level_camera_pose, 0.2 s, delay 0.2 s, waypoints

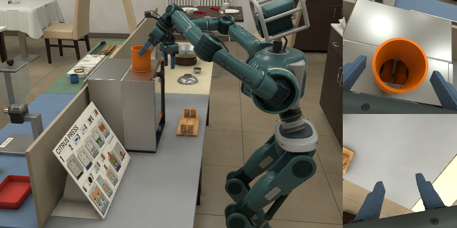R -16 686 2140, 0 100 2, -60 -1 80, 51. L -123 489 1764, -64 76 9, 14 0 99, 105. Base. Camera 1685, 0 41 91, 100 1 0
R496672785500600502440499580051 L469622691436576509514500599105 B500500500

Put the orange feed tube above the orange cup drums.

L483609689436576508513500599105
